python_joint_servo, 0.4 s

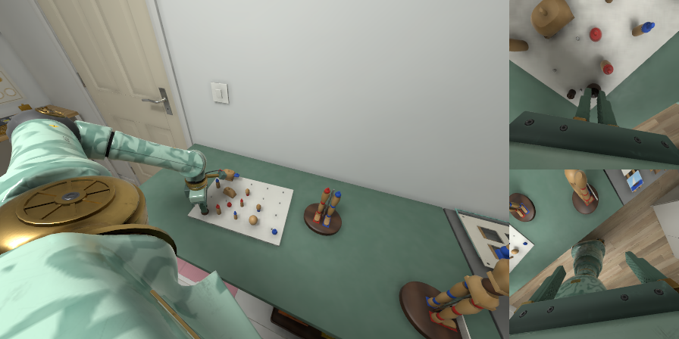R joints 129 42 -90 115 -102 122 -147, 379 -161 403, 0 0 -100, 0 -100 0, 110. L joints 83 100 -111 115 94 -67 5, 272 504 47, -1 0 -100, -54 -84 0, 13. Torso joints 322. Base. Head 48 40. Camera 129 63 587, 51 57 -64, 74 -67 0
right.servo_j([2.249, 0.734, -1.567, 2.004, -1.780, 2.137, -2.567])
right.gripper.move(0.110)
left.servo_j([1.441, 1.743, -1.932, 2.006, 1.647, -1.176, 0.085])
left.gripper.move(0.013)
torso.move(0.322)
base.move(0.000, 0.000, 0.000)
head.move(0.838, 0.700)

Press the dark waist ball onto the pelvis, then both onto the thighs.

left.servo_j([1.432, 1.731, -1.944, 1.996, 1.630, -1.150, 0.084])
